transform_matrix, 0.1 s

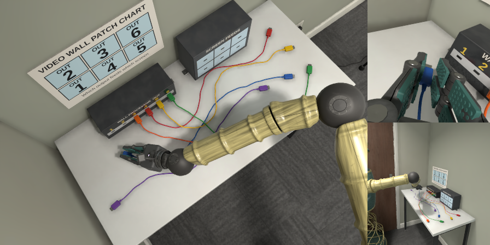R 849 146 82, 66 58 -48, 66 -75 0, 19. Base. Camera 478 51 1185, 31 -11 -94, -54 -84 -8
matrix: 0.359 0.661 0.659 0.849 0.319 -0.751 0.579 0.146 0.877 0.002 -0.480 0.082; gripper: 0.019
base: 0.000 0.000 0.000

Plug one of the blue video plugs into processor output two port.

matrix: 0.407 0.528 0.745 0.861 0.255 -0.849 0.462 0.137 0.877 0.002 -0.480 0.085; gripper: 0.000
